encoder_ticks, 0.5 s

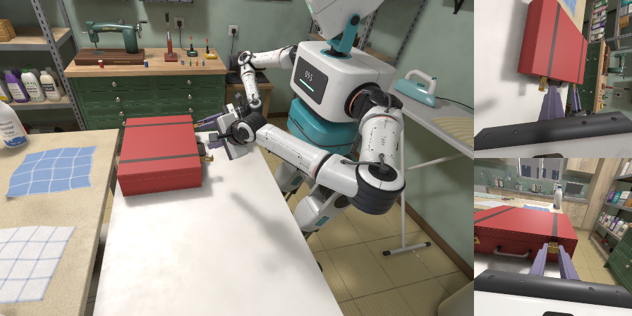R joints 58 58 -107 132 -30 -81 107, 486 -220 84, 96 -2 -29, -2 -100 -1, 26. L joints 85 53 -88 113 -85 43 79, 487 52 172, 27 -68 -68, 27 -63 73, 0. Torso joints 345. Base. Camera 618 729 681, -24 -74 -63, -96 26 7
2705,2705,828,3554,1711,1123,3263,26,3015,2654,1049,3338,1084,2538,2947,0,345,0,0,2048

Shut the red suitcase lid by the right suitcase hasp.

2694,2694,830,3531,1711,1133,3271,23,3078,2465,1018,3282,850,2611,3341,1,345,0,0,2048
